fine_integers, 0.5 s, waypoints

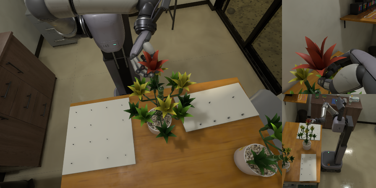R 469 161 477, 72 39 -57, 42 -90 -9, 6, tips 12 29 104, 19 46 105, 5 49 104, -9 37 47. Base. Camera 712 122 807, -48 -1 -88, 14 99 -9
46915,16142,47674,-25126,-4845,-12803,592,1242,2924,10364,1936,4634,10506,501,4918,10444,-860,3663,4675,0,0,0

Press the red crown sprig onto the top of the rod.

48159,17485,46558,-25130,-4848,-12803,0,1375,3638,10178,1920,4330,10386,547,4551,10303,-859,3671,4677,2,-2,0
